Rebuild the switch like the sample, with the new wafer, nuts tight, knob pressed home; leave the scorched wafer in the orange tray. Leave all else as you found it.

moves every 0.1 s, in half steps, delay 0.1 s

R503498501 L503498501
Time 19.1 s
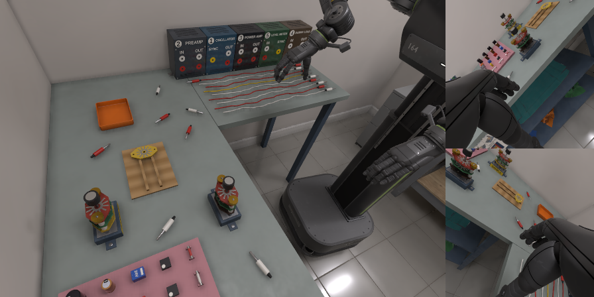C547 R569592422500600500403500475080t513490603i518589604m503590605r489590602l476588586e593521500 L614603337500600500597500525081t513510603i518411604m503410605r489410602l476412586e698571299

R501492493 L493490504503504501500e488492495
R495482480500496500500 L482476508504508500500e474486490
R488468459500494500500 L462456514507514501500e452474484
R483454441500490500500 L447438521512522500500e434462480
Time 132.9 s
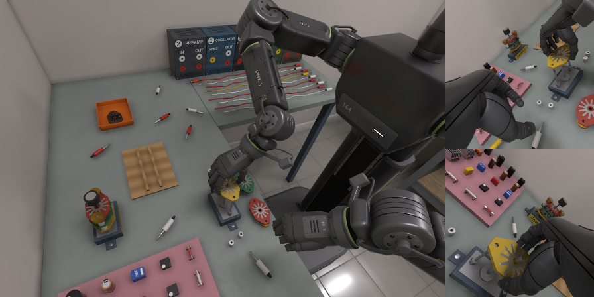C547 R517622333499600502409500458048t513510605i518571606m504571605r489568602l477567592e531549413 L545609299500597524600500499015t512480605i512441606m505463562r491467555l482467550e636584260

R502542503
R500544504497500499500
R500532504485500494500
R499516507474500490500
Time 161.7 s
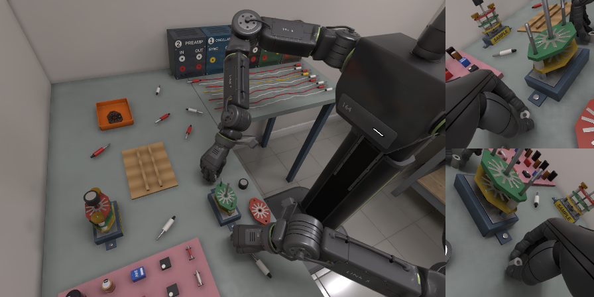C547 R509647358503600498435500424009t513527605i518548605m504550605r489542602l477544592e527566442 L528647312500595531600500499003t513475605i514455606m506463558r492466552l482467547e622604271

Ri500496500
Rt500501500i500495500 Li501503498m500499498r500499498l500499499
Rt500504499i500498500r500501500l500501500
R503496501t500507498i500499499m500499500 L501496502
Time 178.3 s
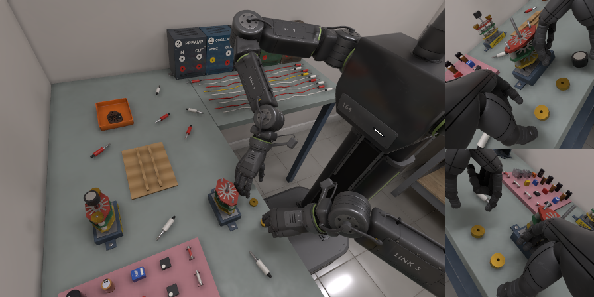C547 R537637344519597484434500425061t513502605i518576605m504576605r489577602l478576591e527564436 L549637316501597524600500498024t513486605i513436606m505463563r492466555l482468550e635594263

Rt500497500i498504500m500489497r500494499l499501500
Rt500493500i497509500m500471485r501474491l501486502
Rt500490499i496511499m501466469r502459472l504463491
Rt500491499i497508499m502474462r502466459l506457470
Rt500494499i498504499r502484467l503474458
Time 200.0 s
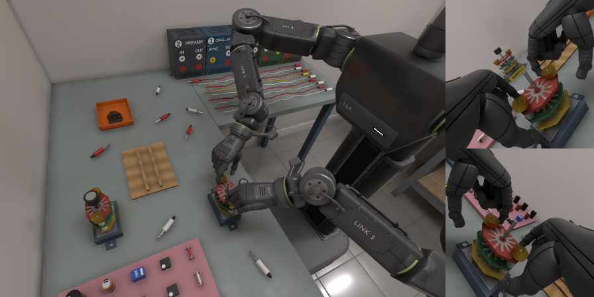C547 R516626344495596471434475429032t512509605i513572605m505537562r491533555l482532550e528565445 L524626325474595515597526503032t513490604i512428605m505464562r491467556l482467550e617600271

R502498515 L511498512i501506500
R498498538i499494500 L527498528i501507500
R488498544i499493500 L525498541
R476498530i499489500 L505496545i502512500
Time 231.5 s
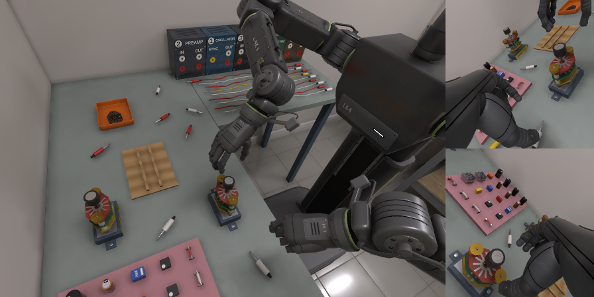C547 R517603340502600498420500441055t513506604i518573605m503573605r490573602l477575591e531542427 L545609299500597525600500499031t513490604i513431605m505464562r491467556l482467550e637582259

R511492634485480486500
R513492642485478486500
R512492640486478487500
R512494631486480487500
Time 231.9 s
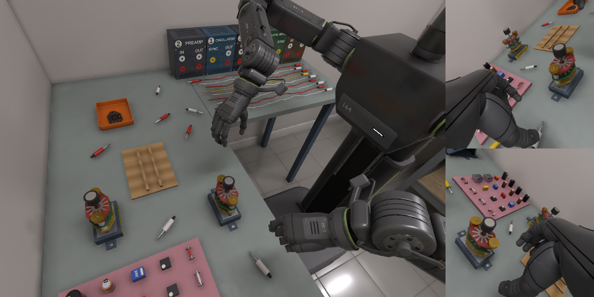C547 R518602362510599490427500431055t513506604i518573605m503573605r490573602l477576591e533546454 L545609299500597525600500499031t513490604i513431605m505464562r491467556l482467550e637582259

R509496610490484490500e562538614
R508496583491488492500
R505498550494492494500
R504498523
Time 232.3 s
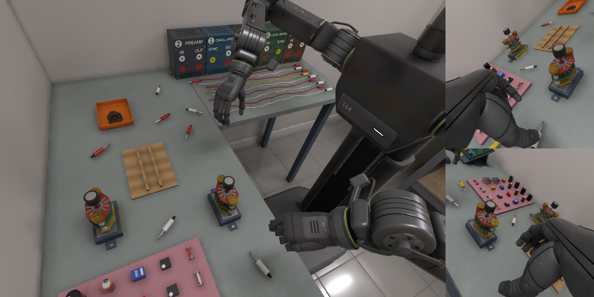C547 R519601379517597484434499425055t513506604i518573605m503573605r490573602l477576591e543553476 L545609299500597525600500499031t513490604i513431605m505464562r491467556l482467550e637582259

hold
hold
hold
hold
hold
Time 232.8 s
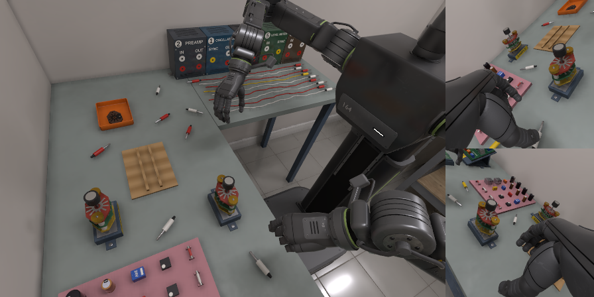C547 R520601381519597484435500424055t513506604i518573605m503573605r490573602l477576591e545555479 L545609299500597525600500499031t513490604i513431605m505464562r491467556l482467550e636582259

hold
R502500499
hold
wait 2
R503498501
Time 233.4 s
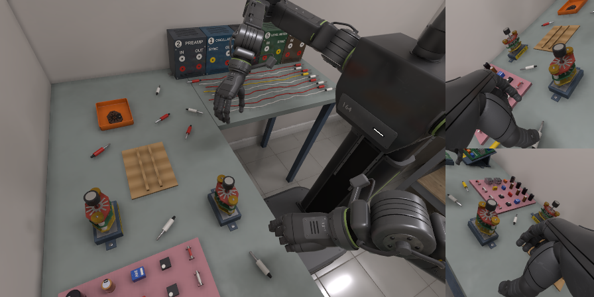C547 R520601381519597484435500424055t513506604i518573605m503573605r490573602l477576591e545555479 L545609299500597525600500499031t513490604i513431605m505464562r491467556l482467550e636582259

hold
hold
hold
hold
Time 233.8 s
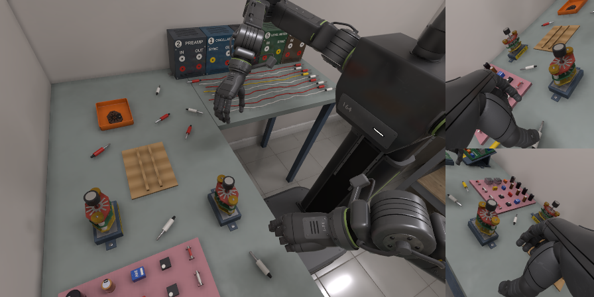C547 R520601381519597484435500424055t513506604i518573605m503573605r490573602l477576591e545555479 L545609299500597525600500499031t513490604i513431605m505464562r491467556l482467550e637582259

hold
hold
hold
hold
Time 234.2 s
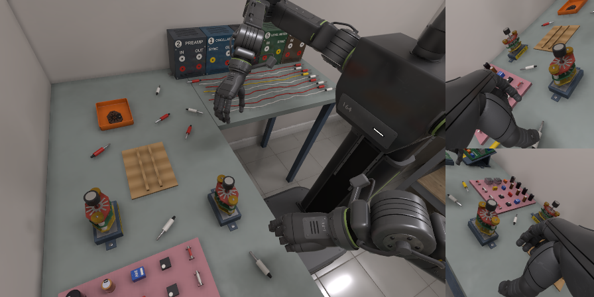C547 R520601381519597484435500424055t513506604i518573605m503573605r490573602l477576591e545555479 L545609299500597525600500499031t513490604i513431605m505464562r491467556l482467550e637582259

done
